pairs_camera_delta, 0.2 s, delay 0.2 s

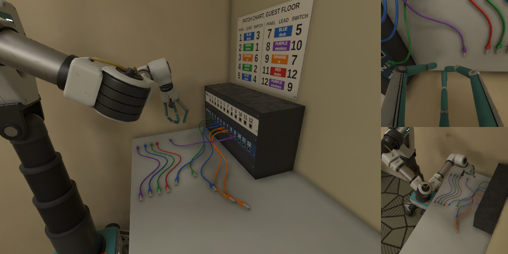R -62 -33 926, 20 67 72, -93 -11 36, 15, tips 0 -29 199, 6 3 200, -6 3 200. Base. Camera 1262, -6 -92 -40

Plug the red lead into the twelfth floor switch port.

position x=-53 y=+18 z=-3 rotation rx=-1.2 ry=-18.0 rz=-7.0 grip=-1 index index_x=+0 index_y=+0 index_z=+0 middle middle_x=+0 middle_y=+0 middle_z=+0 | base forward=+0 left=+0 turn_left=+0.0
